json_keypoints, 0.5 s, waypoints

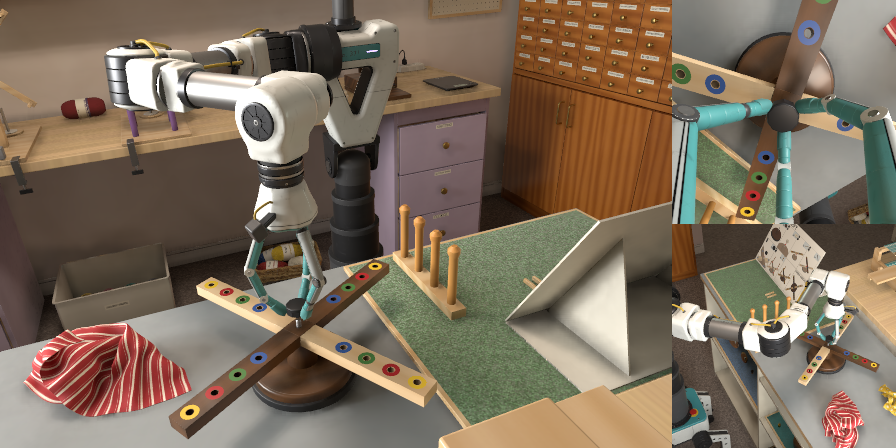R 637 -339 129, 0 0 -100, -94 -34 0, 26, tips 0 -20 198, 17 10 199, -16 10 199. Base. Camera 1261 -475 588, -85 28 -46, 34 94 -6
{"arm": {"points": [636.9, -339.0, 248.7, 658.3, -331.1, 128.7, 614.8, -346.7, 128.8], "thumb": [0.0, -20.1, 198.2], "index": [16.6, 9.9, 198.7], "middle": [-16.4, 9.6, 198.9]}, "base": [0.0, 0.0, 0.000]}

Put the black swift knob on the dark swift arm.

{"arm": {"points": [635.6, -338.8, 243.0, 650.5, -333.6, 123.0, 620.7, -344.3, 123.0], "thumb": [0.0, -1.2, 191.9], "index": [-7.2, -5.1, 188.8], "middle": [5.8, -7.0, 188.9]}}
